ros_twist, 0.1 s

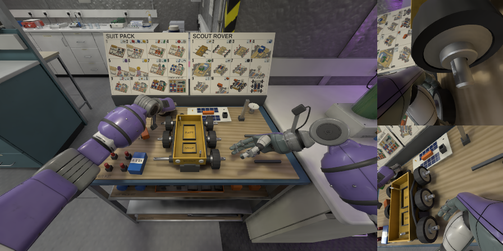R 421 -164 946, -30 90 -32, 71 -2 -70, 76, tips 15 1 124, 24 92 125, 6 92 126, -10 41 66. L 734 129 871, 61 35 -71, -50 87 0, 63, tips 15 -9 124, 23 -87 125, 6 -87 125, -10 -41 60. Base. Head 0 45. Camera 166 0 1322, 71 0 -70, 0 -100 0

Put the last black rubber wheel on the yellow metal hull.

right_twist: {linear: {x: 0.000, y: 0.000, z: 0.000}, angular: {x: 0.00, y: 0.00, z: 0.00}}
right_gripper: {position: 0.076}
right_thumb: {thumb_x: 0.000, thumb_y: 0.000, thumb_z: 0.000}
right_index: {index_x: 0.000, index_y: 0.000, index_z: 0.000}
right_middle: {middle_x: 0.000, middle_y: 0.000, middle_z: 0.000}
right_ring: {ring_x: 0.000, ring_y: 0.000, ring_z: 0.000}
left_twist: {linear: {x: -0.010, y: -0.002, z: 0.089}, angular: {x: -0.08, y: 0.00, z: 0.10}}
left_gripper: {position: 0.048}
left_thumb: {thumb_x: -0.001, thumb_y: 0.044, thumb_z: -0.001}
left_index: {index_x: -0.001, index_y: -0.020, index_z: -0.001}
left_middle: {middle_x: 0.000, middle_y: -0.020, middle_z: 0.000}
left_ring: {ring_x: 0.000, ring_y: 0.000, ring_z: 0.000}
cmd_vel: {linear: {x: 0.000, y: 0.000}, angular: {z: 0.00}}
head: {pan: 0.00, tilt: 0.00}
